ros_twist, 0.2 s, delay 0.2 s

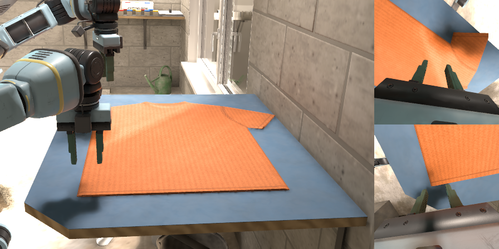R 481 -243 889, 0 1 -100, 100 1 0, 44. L 512 109 990, 0 0 -100, -34 94 0, 44. Base. Camera 583 -1137 1302, 12 93 -35, 99 -12 3

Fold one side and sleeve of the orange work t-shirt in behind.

right_twist: {linear: {x: 0.003, y: 0.000, z: -0.017}, angular: {x: 0.00, y: 0.00, z: 0.00}}
right_gripper: {position: 0.044}
left_twist: {linear: {x: -0.051, y: 0.046, z: -0.057}, angular: {x: -0.02, y: 0.00, z: 0.65}}
left_gripper: {position: 0.044}
cmd_vel: {linear: {x: 0.000, y: 0.000}, angular: {z: 0.00}}
